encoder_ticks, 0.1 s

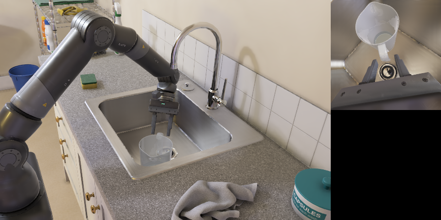R joints -11 42 5 90 -24 80 154, 584 58 127, -36 -47 -81, -80 60 1, 48. Camera 105 -851 830, 41 76 -51, 89 -46 3
1919,2530,2105,3067,1772,2959,3801,48

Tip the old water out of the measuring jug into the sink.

1927,2535,2095,3107,1766,2913,3809,40
